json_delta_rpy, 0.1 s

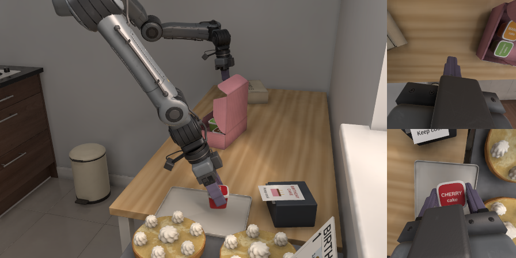R 331 -577 92, 41 -8 -91, -19 -98 0, 60. L 573 211 163, 12 -9 -99, -64 -77 0, 0. Base. Camera 110 -1399 648, 17 90 -39, 98 -19 -2

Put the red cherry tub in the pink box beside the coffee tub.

{"right": {"position": {"x": 0.8, "y": 23.6, "z": 0.9}, "rotation": {"roll": -0.1, "pitch": 0.0, "yaw": -0.7}, "grip": 0.62}}
